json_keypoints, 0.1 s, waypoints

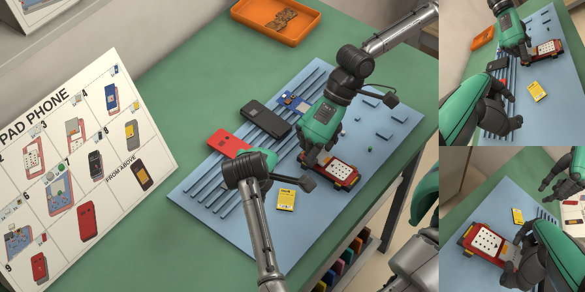R 390 15 32, 0 0 -100, 2 100 0, 19, tips 17 22 107, 17 69 108, 6 44 66, -10 41 59, -21 41 53. L 407 193 90, 0 0 -100, -42 91 0, 15, tips 16 -25 124, 15 -68 126, 6 -43 74, -10 -40 66, -21 -39 60. Base. Camera -29 835 1180, 41 -48 -78, -77 -64 -1
{"right": {"points": [389.8, 14.5, 152.4, 389.4, -4.9, 32.4, 390.3, 34.1, 32.5], "thumb": [16.8, 22.4, 106.9], "index": [17.0, 68.7, 107.9], "middle": [6.2, 44.2, 66.1], "ring": [-9.8, 41.5, 58.9], "little": [-21.5, 41.1, 53.3]}, "left": {"points": [406.3, 193.2, 210.2, 399.4, 208.8, 90.1, 414.2, 176.9, 90.2], "thumb": [15.5, -25.4, 124.4], "index": [15.1, -67.6, 125.8], "middle": [6.5, -43.5, 74.1], "ring": [-9.8, -40.1, 66.2], "little": [-21.3, -39.0, 59.8]}, "base": [0.0, 0.0, 0.000]}

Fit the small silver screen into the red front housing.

{"right": {"points": [389.4, 14.3, 139.2, 389.1, 2.5, 19.2, 389.8, 26.2, 19.3], "thumb": [16.8, 28.5, 104.5], "index": [18.2, 60.3, 104.4], "middle": [6.2, 44.6, 63.0], "ring": [-9.8, 42.3, 56.9], "little": [-21.7, 42.1, 51.4]}, "left": {"points": [405.5, 192.1, 210.4, 398.6, 207.7, 90.4, 413.4, 175.9, 90.5], "thumb": [16.6, -25.8, 124.4], "index": [15.6, -67.8, 124.9], "middle": [6.3, -43.3, 74.9], "ring": [-9.8, -40.1, 66.3], "little": [-21.1, -39.0, 59.9]}, "base": [0.2, 0.0, 0.000]}
